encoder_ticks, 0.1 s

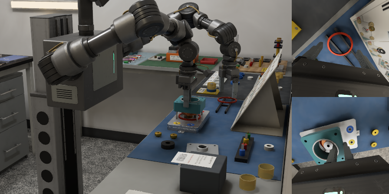R joints 121 -4 -111 93 -65 30 6, 483 15 95, -1 0 -100, 2 -100 0, 20. L joints 120 38 -132 87 -69 24 -4, 573 391 53, 0 0 -100, 66 -75 0, 106. Torso joints 576. Base. Camera 908 -1486 566, -36 89 -28, 93 37 0
3423,2008,780,3109,1311,2387,2117,20,3412,2479,543,3033,1267,2326,2004,106,576,0,0,2048

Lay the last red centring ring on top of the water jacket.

3416,2012,781,3114,1316,2378,2120,11,3413,2480,543,3035,1267,2325,2005,106,576,0,0,2048
